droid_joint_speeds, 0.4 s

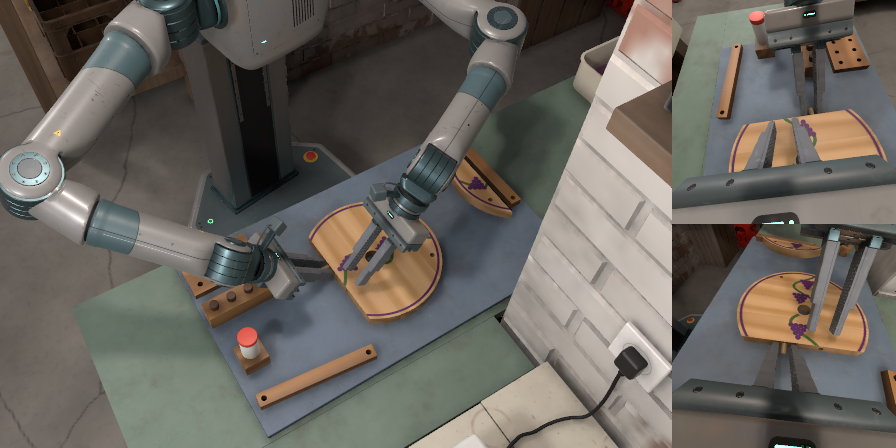R joints 87 68 -110 108 -55 41 -67, 543 -262 811, 10 70 -71, 99 -14 -1, 20. L joints 85 4 -96 76 -74 51 -34, 610 -226 844, -9 -58 -81, -99 15 0, 30. Torso joints 631. Base. Camera 1108 -698 1966, -44 37 -81, 65 76 -1

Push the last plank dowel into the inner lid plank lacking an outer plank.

[0.45, 0.10, -0.12, 0.30, -0.52, 0.31, 0.74, 0.84, -0.07, -0.05, -0.03, -0.09, -0.01, 0.00, -0.05, 0.77, 0.000, 0.000, 0.000, 0.000]
